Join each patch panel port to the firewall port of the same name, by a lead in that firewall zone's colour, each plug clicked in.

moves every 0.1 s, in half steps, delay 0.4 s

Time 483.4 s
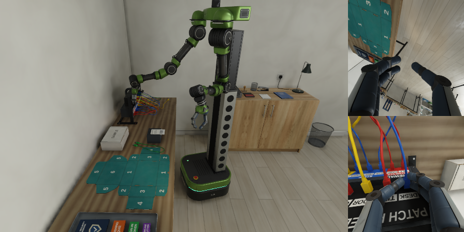C528 R407687670492599489503489401006t500489645i512511647m488514647e491610681 L541670528476588459593533517022t500520646i512481647m488481647e595627611

Rt500492500i500508500m500504499
Rt500491501i500508501m500505500
Rt500493501i500508501m500505501
Rt500497500i500504500m500505501
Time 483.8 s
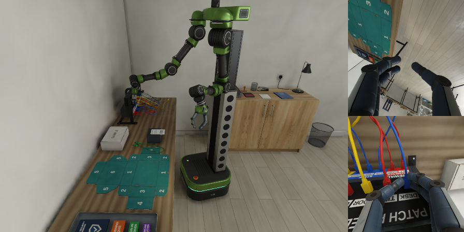C528 R407687670491599489503489401007t500488645i512511646m488514647e493611682 L540670528476588459593533517022t500520646i512481647m488481647e595627611

Rt500498500i500501500
hold
R502500500i500499500m500502500
Rt500499501
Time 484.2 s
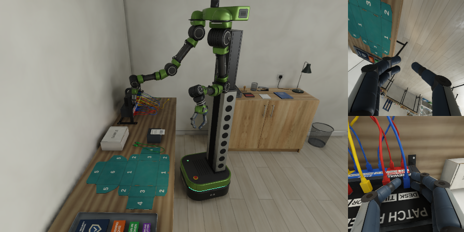C528 R406687670491599489503489401021t500481645i512519647m488518646e493611682 L540670528476588459593533517022t500520646i512481647m488481647e595627611

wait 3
Rt500498500m500499500
R504500502
Rm500498500
hold
hold
R512480505t500498501
R522460507
R540440507500504506500
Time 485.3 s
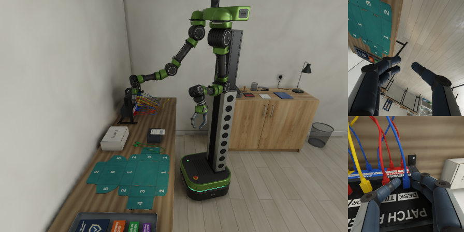C528 R406687670490599489503489401022t500480645i512519647m488520647e494612682 L540670528476588459593533517022t500520646i512481647m488481647e595627611

R558432500499508512500t500501500
R574434477499512520500
R579440451496516524500
R571446429496516524500
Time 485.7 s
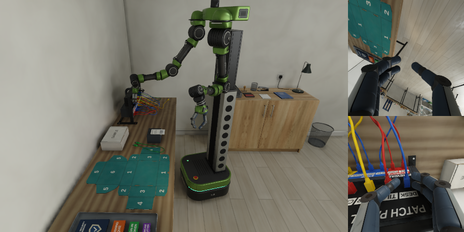C528 R408684671490599489503489401023t500478646i512519647m488519646e496613682 L540670528476588459593533517022t500520646i512481647m488481647e595627611

R556452420495516522500
R539458422495514520500
R529466434495512516500
R519476455495508510500
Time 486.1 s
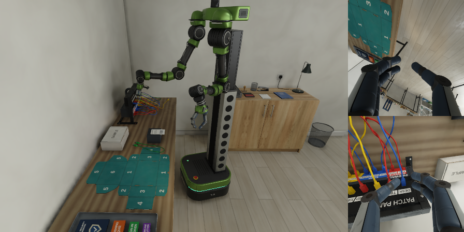C528 R419674667479597489498488401023t500479646i512519647m488519646e509621684 L540670528476588459593533517022t500520646i512481647m488481647e595627611

hold
R505494492498502502500
hold
hold
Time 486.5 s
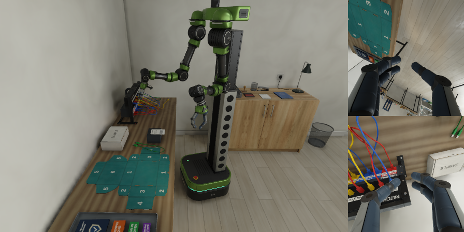C528 R425668655468594489491485401023t500479646i512519647m488519646e517624682 L540670528476588459593533517022t500520646i512481647m488481647e595627611

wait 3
B501505500
B504514500
B507525500
B509534500
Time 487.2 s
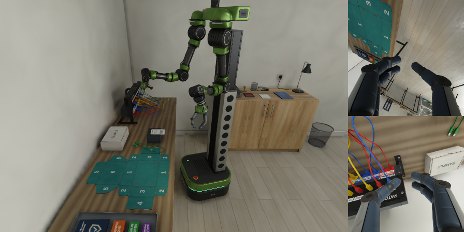C528 R425667653467594488490484402023t500479646i512519647m488519646e518625681 L540670528476588459593533517022t500520646i512481647m488481647e595627611

B511543500
B513551500
B515557500
B516561500
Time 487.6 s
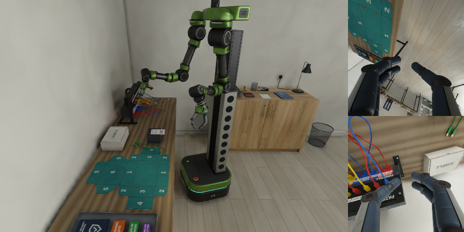C528 R425667649467593487490483402023t500479646i512519647m488519646e518625676 L540669524476588458593533517022t500520646i512481647m488481647e595627605

B517563500
B517565500
B517565500
B516563500
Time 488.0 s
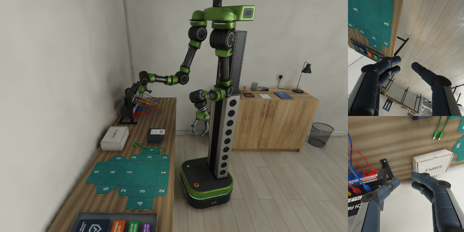C528 R425667626467594488490484402023t500479646i512519647m488519646e517624655 L539670502476588459593533517022t500520646i512481647m488481647e594627584

B515559500
B514554500
B513547500
B511539500
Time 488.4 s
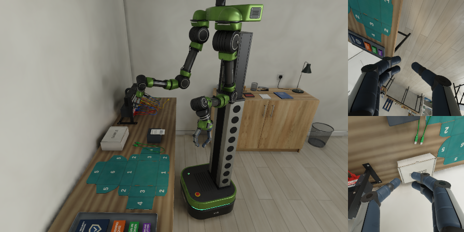C528 R424667598467594488490484402023t500479646i512519647m488519646e517625627 L539670474476588459593533517022t500520646i512481647m488481647e594627556

B508529500
B505520500
B502510500
hold
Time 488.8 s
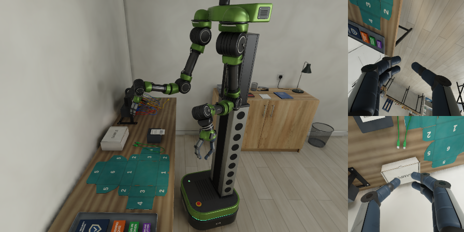C528 R424666574467594488490484402023t500479646i512519647m488519646e517625603 L539670449476588459593533517022t500520646i512481647m488481647e594627533

hold
hold
hold
hold
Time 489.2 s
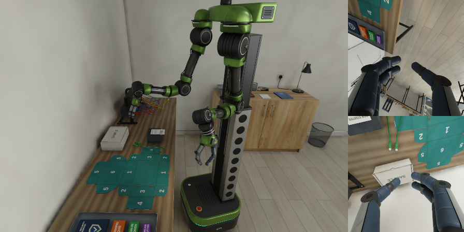C528 R424667564467594488490484402023t500479646i512519647m488519646e517625594 L539670440476588459593533517022t500520646i512481647m488481647e594627523

hold
hold
hold
hold
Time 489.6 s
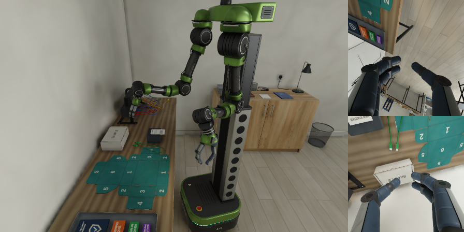C528 R424667566467594488490484402023t500479646i512519647m488519646e517625594 L539669441476588458593533517022t500520646i512481647m488481647e594627523

hold
hold
hold
R502498500
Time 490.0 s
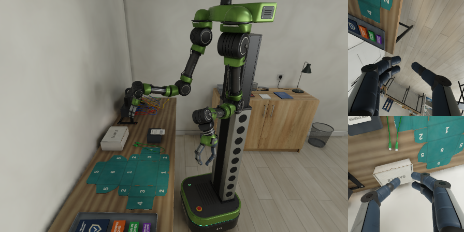C528 R424667565467594488490484402023t500479646i512519647m488519646e517625593 L539670440476588459593533517022t500520646i512481647m488481647e594627523

R502500500 L502500500
R502508502e500508500 L502508502e500510500
R502520502e498522500 L502520502e500522500
R502538502e498538500 L502538502e500540500
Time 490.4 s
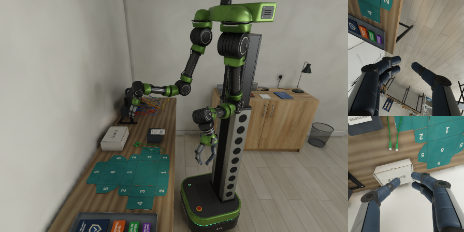C528 R424667565467594488490484402023t500479646i512519647m488519646e517625593 L539670441476588459593533517022t500520646i512481647m488481647e594627523

R502552500e500550500 L502552500e500550500
R502566500e500556500 L502566500e500556500
R502564500e500558500 L502564500e500558500
R502564500e500558500 L502564502e500558500
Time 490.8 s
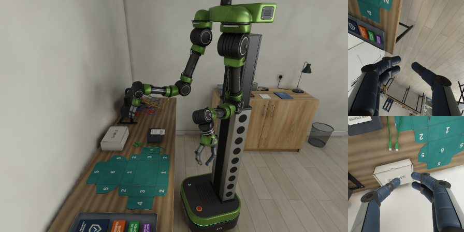C528 R424668565467594488490484402023t500479646i512519647m488519646e517626593 L539671440476588459593533517022t500520646i512481647m488481647e594628523

R502558502e500558500 L502558502e500558500
R502558502e500558500 L502558502e500558500
R502556502e500558500 L502556500e500558498
R502554502e498556500 L502556500e498558498
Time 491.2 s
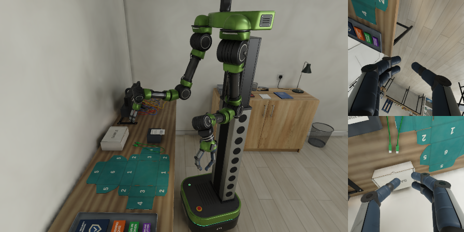C528 R424677565467594488490484402023t500479646i512519647m488519646e517634594 L539680440476588459593533517022t500520646i512481647m488481647e594637523

R502556500e498556500 L502556500e500556498
R502552500e498556500 L502554500e500556500
R502554500e498556500 L502554502e500556500
R502554500e498556500 L502554502e500556500
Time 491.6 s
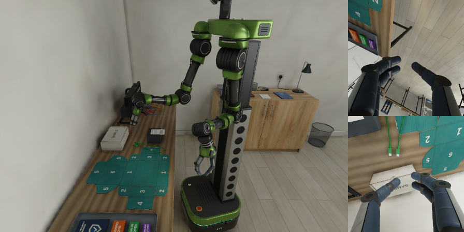C528 R424687565467594488490484402023t500479646i512519647m488519646e517643594 L539690441476588459593533517022t500520646i512481647m488481647e594646523

R502552502e498556500 L502552502e500556498
R502544502e498556500 L502544500e498558498
R502530502e498544500 L502530500e498546498
hold
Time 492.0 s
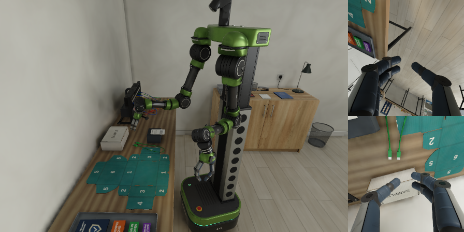C528 R424696565467594488490484402023t500479646i512519647m488519646e517652594 L539699440476588459593533517022t500520646i512481647m488481647e594655523

hold
hold
hold
R500510500500504494500
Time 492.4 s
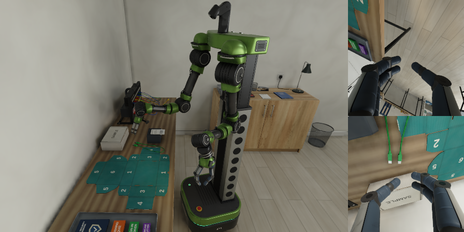C528 R424704565467594488490484402023t500479646i512519647m488519646e517661594 L539706440476588459593533517022t500520646i512481647m488481647e594664523

R500522500503508488500
R498534498505512482500
R498544498507516478500
R496554498508518476500
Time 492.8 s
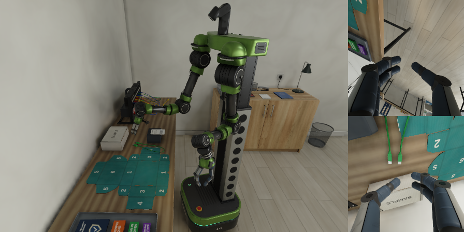C528 R424704565467594488490484402023t500479646i512519647m488519646e517662594 L539707440476588459593533517022t500520646i512481647m488481647e594665523

R496558498510520475500
R496552498510518477500
R498542498509516479500
R500530500507514482500
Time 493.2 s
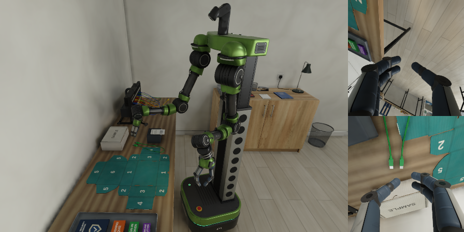C528 R424710565475597493482488402023t500479646i512519647m488519646e512660591 L539707440476588459593533517022t500520646i512481647m488481647e594665523

R502520500505512484500
R502512502
hold
hold
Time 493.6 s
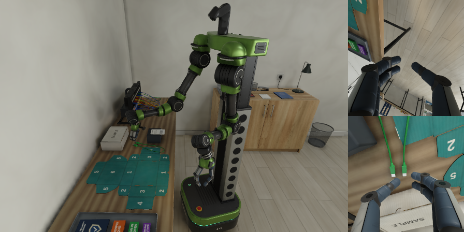C528 R423718564488599500472496404023t500479646i512519647m488519646e503654587 L539707440476588459593533517022t500520646i512481647m488481647e594665523

hold
hold
hold
hold
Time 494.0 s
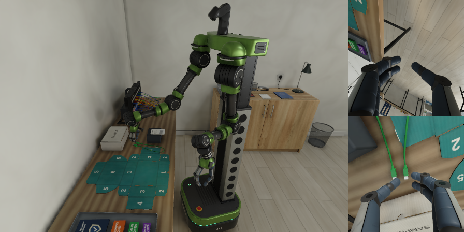C528 R424721565493600502467500405023t500479646i512519647m488519646e498650585 L539707440476588459593533517022t500520646i512481647m488481647e594665523

R504516500498500502500
R506536498496500502500
R508552499496502502500
R508556501496502502500
R506550500
R504540500
R502526500
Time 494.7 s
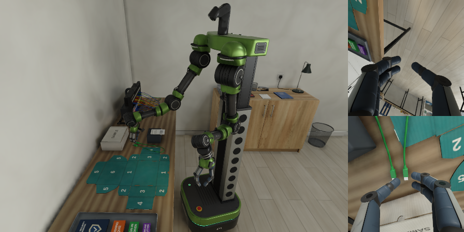C528 R424723564493600501467499405023t500479646i512519647m488519646e498651585 L539707440476588459593533517022t500520646i512481647m488481647e594665523

hold
hold
hold
Rt500505500i500496500m500496500
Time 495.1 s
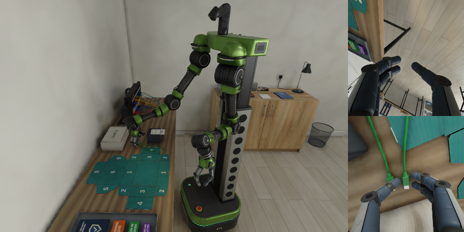C528 R425731564492600500467497406023t500479646i512519647m488519646e497650585 L539707440476588459593533517022t500520646i512481647m488481647e594665523

Rt500506500i500495500m500495500
Rt500506500i500495500m500495500
Rt500506500i500495500m500495500
Rt500506500i500495500m500495500
Rt500501500i500495500m500500499
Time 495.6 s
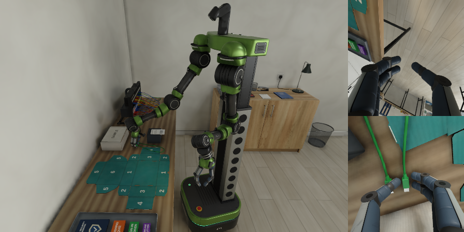C528 R424733564492600499467497406021t500481646i512518647m488518647e497649584 L539707440476588459593533517022t500520646i512481647m488481647e594665523

Rt500500499i500495500m500500499
Rt500508497i500496498m500494498
Rt500514495i500493497m500489497
Rt500518492i500489494m500486495
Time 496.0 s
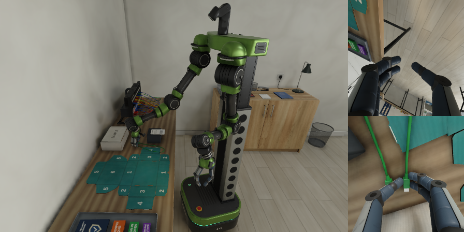C528 R425733564492600499467497406009t500487646i512513647m488514647e497649584 L539707440476588459593533517022t500520646i512481647m488481647e594665523

Ri500489495
hold
hold
R502492500502498502500
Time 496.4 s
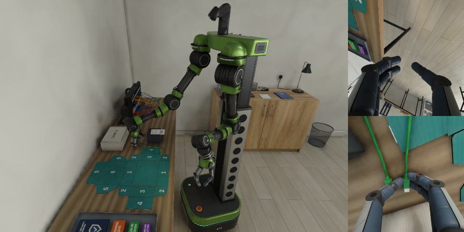C528 R424733564492600499467497406007t500488646i512511647m488514647e497649584 L539707440476588459593533517022t500520646i512481647m488481647e594665523

R502484500504496504500
R502472500506494506500
R502460500509492509500
R504450500513488513500
